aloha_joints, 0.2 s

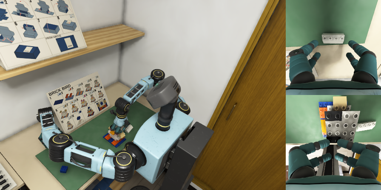R joints 105 29 -105 123 -83 77 1, 342 -47 117, 1 -1 -100, 1 -100 1, 14, tips 19 -15 109, 19 16 109, -19 11 107, -19 -12 107. L joints 90 29 -105 53 99 -78 -70, 611 257 58, 0 0 -100, 5 100 0, 72, tips 18 44 131, 19 -44 131, -19 -44 131, -19 44 131. Torso joints 658. Base. Camera -180 582 1027, 43 -68 -59, -78 -61 14
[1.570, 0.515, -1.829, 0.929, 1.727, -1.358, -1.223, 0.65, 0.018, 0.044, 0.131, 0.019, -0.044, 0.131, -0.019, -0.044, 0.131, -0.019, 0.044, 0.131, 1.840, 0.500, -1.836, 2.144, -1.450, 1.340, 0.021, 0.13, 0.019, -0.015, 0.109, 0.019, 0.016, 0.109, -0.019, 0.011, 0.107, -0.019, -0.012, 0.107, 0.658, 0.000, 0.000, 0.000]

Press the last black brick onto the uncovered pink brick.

[1.569, 0.514, -1.829, 0.927, 1.727, -1.358, -1.223, 0.65, 0.018, 0.044, 0.131, 0.019, -0.045, 0.131, -0.019, -0.044, 0.131, -0.019, 0.044, 0.131, 1.832, 0.498, -1.845, 2.144, -1.464, 1.332, 0.024, 0.00, 0.019, -0.012, 0.108, 0.019, 0.012, 0.107, -0.019, 0.011, 0.107, -0.019, -0.012, 0.107, 0.658, 0.000, 0.000, 0.000]
